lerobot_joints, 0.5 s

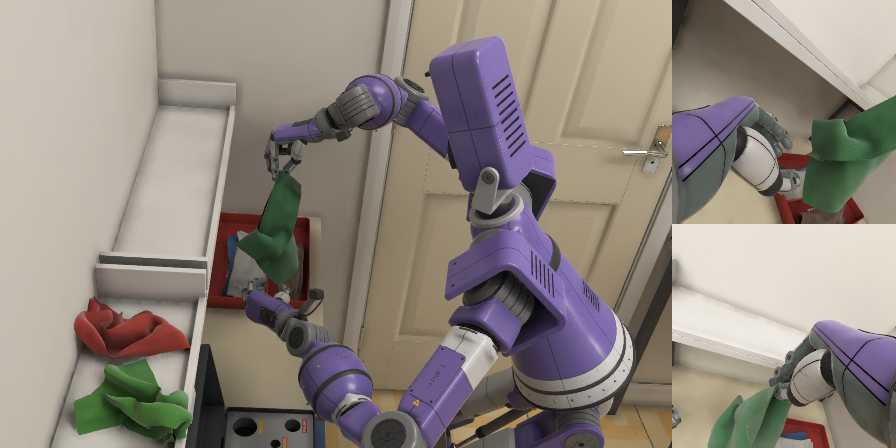R joints 130 42 -70 117 62 -89 76, 540 -82 408, 21 17 -96, 98 -5 21, 0, tips 15 39 125, 25 47 125, 6 50 127, -10 43 56. L joints 71 60 -62 120 30 -15 111, 510 51 214, 8 -94 -33, -100 -8 -1, 30, tips 15 -24 124, 24 -69 126, 6 -69 126, -10 -40 66. Torso joints 374. Base. Camera 242 1267 1305, 10 -80 -59, -98 -19 9
{"right_j1.pos": 129.7, "right_j2.pos": 42.5, "right_j3.pos": -70.1, "right_j4.pos": 117.4, "right_j5.pos": 62.4, "right_j6.pos": -89.1, "right_j7.pos": 76.5, "right_grip.pos": 0, "right_thumb_x.pos": 14.9, "right_thumb_y.pos": 38.6, "right_thumb_z.pos": 125.0, "right_index_x.pos": 24.6, "right_index_y.pos": 47.1, "right_index_z.pos": 124.7, "right_middle_x.pos": 6.2, "right_middle_y.pos": 50.0, "right_middle_z.pos": 126.7, "right_ring_x.pos": -10.4, "right_ring_y.pos": 43.0, "right_ring_z.pos": 55.6, "left_j1.pos": 70.9, "left_j2.pos": 59.9, "left_j3.pos": -61.7, "left_j4.pos": 120.0, "left_j5.pos": 29.5, "left_j6.pos": -14.7, "left_j7.pos": 111.3, "left_grip.pos": 31, "left_thumb_x.pos": 15.2, "left_thumb_y.pos": -24.2, "left_thumb_z.pos": 124.5, "left_index_x.pos": 23.6, "left_index_y.pos": -69.2, "left_index_z.pos": 125.6, "left_middle_x.pos": 5.9, "left_middle_y.pos": -68.9, "left_middle_z.pos": 125.5, "left_ring_x.pos": -9.9, "left_ring_y.pos": -40.1, "left_ring_z.pos": 65.7, "t1.pos": 374.3, "forward.pos": 0.0, "left.pos": 0.0, "turn_left.pos": 0.0}

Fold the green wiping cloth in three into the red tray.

{"right_j1.pos": 133.2, "right_j2.pos": 37.0, "right_j3.pos": -73.5, "right_j4.pos": 117.5, "right_j5.pos": 59.7, "right_j6.pos": -101.2, "right_j7.pos": 90.8, "right_grip.pos": 0, "right_thumb_x.pos": 16.9, "right_thumb_y.pos": 62.1, "right_thumb_z.pos": 115.4, "right_index_x.pos": 21.1, "right_index_y.pos": 39.1, "right_index_z.pos": 121.7, "right_middle_x.pos": 4.8, "right_middle_y.pos": 36.5, "right_middle_z.pos": 118.9, "right_ring_x.pos": -10.4, "right_ring_y.pos": 42.5, "right_ring_z.pos": 56.1, "left_j1.pos": 51.1, "left_j2.pos": 50.4, "left_j3.pos": -43.5, "left_j4.pos": 120.9, "left_j5.pos": 14.0, "left_j6.pos": -17.3, "left_j7.pos": 117.8, "left_grip.pos": 31, "left_thumb_x.pos": 15.1, "left_thumb_y.pos": -24.3, "left_thumb_z.pos": 124.5, "left_index_x.pos": 23.9, "left_index_y.pos": -69.6, "left_index_z.pos": 125.9, "left_middle_x.pos": 6.0, "left_middle_y.pos": -68.8, "left_middle_z.pos": 125.5, "left_ring_x.pos": -9.9, "left_ring_y.pos": -39.8, "left_ring_z.pos": 65.9, "t1.pos": 373.4, "forward.pos": 0.1, "left.pos": -0.2, "turn_left.pos": 0.0}
